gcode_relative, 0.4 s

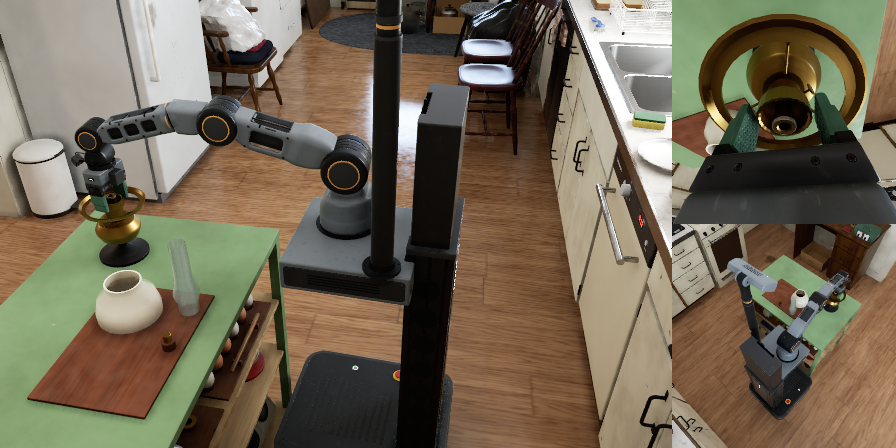R 687 65 175, -1 0 -100, -12 -99 0, 70. Base. Camera -249 1284 1017, 21 -81 -55, -97 -24 -2

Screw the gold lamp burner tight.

G91 G1 X0.0 Y0.0 Z0.0 A0.0 B0.0 C0.0 S53.1
